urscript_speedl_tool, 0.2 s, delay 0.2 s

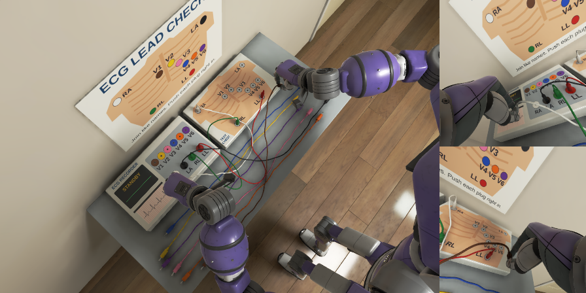R 194 904 487, -4 99 11, -57 -11 82, 0, tips 14 37 124, 16 58 125, 6 45 63, -10 43 56. L -122 890 142, -13 99 4, 86 13 -49, 0, tips 14 -36 125, 17 -58 127, 7 -45 63, -10 -43 56. Base. Camera 1054, -1 96 29, 100 1 0

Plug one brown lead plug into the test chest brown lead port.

speedl(in_tool([0.155, 0.121, 0.034, 0.05, 0.71, 0.19]), a=5) # right
rq_move(255) # right
set_thumb([0.000, 0.006, 0.000]) # right
set_index([0.000, -0.005, -0.005]) # right
set_middle([0.000, 0.000, 0.000]) # right
set_ring([0.000, 0.000, 0.000]) # right
speedl(in_tool([0.031, -0.059, 0.008, -0.07, 0.68, -0.24]), a=5) # left
rq_move(254) # left
set_thumb([0.000, 0.000, 0.000]) # left
set_index([0.000, 0.000, 0.000]) # left
set_middle([0.000, 0.000, 0.000]) # left
set_ring([0.000, 0.000, 0.000]) # left
set_base([0.000, 0.000, 0.00])
